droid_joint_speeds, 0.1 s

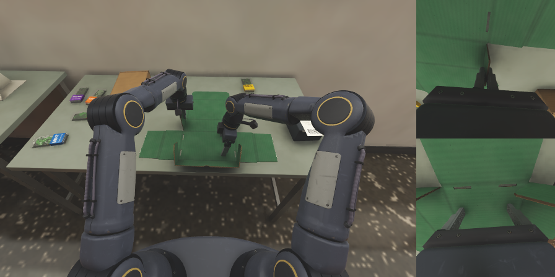R joints 1 52 23 81 -34 57 -56, 544 -65 816, 0 17 -98, -100 0 0, 99. L joints -12 60 -4 51 -21 62 17, 682 120 854, 21 -1 -98, 0 100 -1, 5. Torso joints 432. Base. Head 0 50. Camera 50 0 1442, 64 0 -77, 0 -100 0

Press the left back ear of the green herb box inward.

[0.00, 0.00, 0.00, 0.00, 0.00, 0.00, 0.00, 0.09, 0.00, 0.00, 0.00, 0.00, 0.00, 0.00, 0.00, 1.00, 0.000, 0.000, 0.000, 0.00, 0.00, 0.00]
